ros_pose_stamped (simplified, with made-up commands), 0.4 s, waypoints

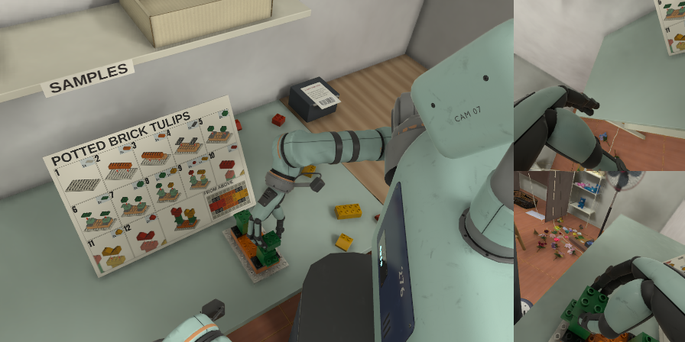R 240 -224 869, -26 30 -92, 77 64 0, 26, tips 14 20 104, 21 58 105, 6 59 105. L 386 123 1014, 0 0 -100, -100 0 0, 81, tips 13 10 103, 18 -89 104, 3 -90 105. Base. Camera 226 253 1630, 7 -66 -75, -99 -16 4
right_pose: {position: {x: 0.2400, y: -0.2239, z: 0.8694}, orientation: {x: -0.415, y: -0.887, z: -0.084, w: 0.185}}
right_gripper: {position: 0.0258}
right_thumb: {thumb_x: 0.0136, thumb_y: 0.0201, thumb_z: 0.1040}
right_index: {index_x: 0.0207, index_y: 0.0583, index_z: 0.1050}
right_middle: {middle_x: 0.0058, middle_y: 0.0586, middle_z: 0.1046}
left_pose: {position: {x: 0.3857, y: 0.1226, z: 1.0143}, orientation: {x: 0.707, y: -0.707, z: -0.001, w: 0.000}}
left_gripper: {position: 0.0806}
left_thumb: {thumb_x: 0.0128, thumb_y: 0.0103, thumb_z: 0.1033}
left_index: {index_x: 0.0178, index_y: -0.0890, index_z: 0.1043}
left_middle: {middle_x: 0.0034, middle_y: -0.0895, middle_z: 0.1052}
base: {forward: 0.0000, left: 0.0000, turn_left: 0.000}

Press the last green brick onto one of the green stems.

right_pose: {position: {x: 0.2446, y: -0.2232, z: 0.8626}, orientation: {x: -0.418, y: -0.886, z: -0.087, w: 0.180}}
right_gripper: {position: 0.0112}
right_thumb: {thumb_x: 0.0166, thumb_y: 0.0452, thumb_z: 0.0949}
right_index: {index_x: 0.0188, index_y: 0.0445, index_z: 0.1010}
right_middle: {middle_x: 0.0045, middle_y: 0.0459, middle_z: 0.0996}
left_pose: {position: {x: 0.3857, y: 0.1227, z: 1.0142}, orientation: {x: 0.707, y: -0.707, z: -0.001, w: 0.001}}
